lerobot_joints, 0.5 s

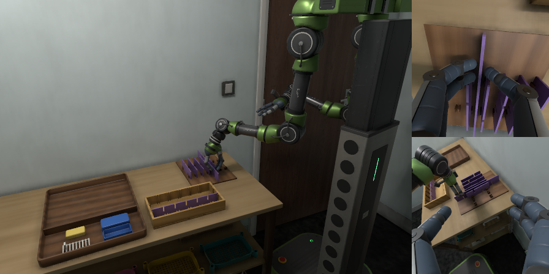R joints -16 -6 112 -104 93 -136, 433 84 1081, 38 79 -48, 84 -51 -19, 90, tips 0 -54 145, 12 53 147, -12 53 147. L joints 23 -3 92 -31 -69 -120, 429 420 846, -1 -5 -100, 22 97 -6, 12, tips 0 15 146, 12 -14 147, -12 -14 146. Torso joints 749. Base. Camera -676 1205 1592, 77 -51 -39, -56 -83 -2
{"right_j1.pos": -15.6, "right_j2.pos": -5.7, "right_j3.pos": 112.2, "right_j4.pos": -103.7, "right_j5.pos": 93.3, "right_j6.pos": -135.9, "right_grip.pos": 71, "right_thumb_x.pos": 0.0, "right_thumb_y.pos": -54.0, "right_thumb_z.pos": 145.2, "right_index_x.pos": 11.5, "right_index_y.pos": 52.8, "right_index_z.pos": 146.7, "right_middle_x.pos": -11.5, "right_middle_y.pos": 52.8, "right_middle_z.pos": 146.9, "left_j1.pos": 23.0, "left_j2.pos": -2.5, "left_j3.pos": 91.9, "left_j4.pos": -31.4, "left_j5.pos": -68.9, "left_j6.pos": -119.7, "left_grip.pos": 10, "left_thumb_x.pos": 0.0, "left_thumb_y.pos": 15.3, "left_thumb_z.pos": 145.6, "left_index_x.pos": 11.5, "left_index_y.pos": -14.3, "left_index_z.pos": 146.7, "left_middle_x.pos": -11.5, "left_middle_y.pos": -14.1, "left_middle_z.pos": 146.3, "t1.pos": 749.0, "forward.pos": 0.0, "left.pos": 0.0, "turn_left.pos": 0.0}

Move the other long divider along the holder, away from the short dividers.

{"right_j1.pos": -15.6, "right_j2.pos": -5.7, "right_j3.pos": 112.2, "right_j4.pos": -103.7, "right_j5.pos": 93.3, "right_j6.pos": -135.9, "right_grip.pos": 72, "right_thumb_x.pos": 0.0, "right_thumb_y.pos": -54.3, "right_thumb_z.pos": 145.2, "right_index_x.pos": 11.5, "right_index_y.pos": 52.6, "right_index_z.pos": 146.5, "right_middle_x.pos": -11.5, "right_middle_y.pos": 52.5, "right_middle_z.pos": 146.9, "left_j1.pos": 23.1, "left_j2.pos": -2.3, "left_j3.pos": 89.5, "left_j4.pos": -31.9, "left_j5.pos": -66.8, "left_j6.pos": -118.4, "left_grip.pos": 10, "left_thumb_x.pos": 0.0, "left_thumb_y.pos": 15.2, "left_thumb_z.pos": 145.8, "left_index_x.pos": 11.5, "left_index_y.pos": -14.5, "left_index_z.pos": 147.0, "left_middle_x.pos": -11.5, "left_middle_y.pos": -13.6, "left_middle_z.pos": 145.7, "t1.pos": 749.1, "forward.pos": -0.2, "left.pos": 0.1, "turn_left.pos": 0.0}
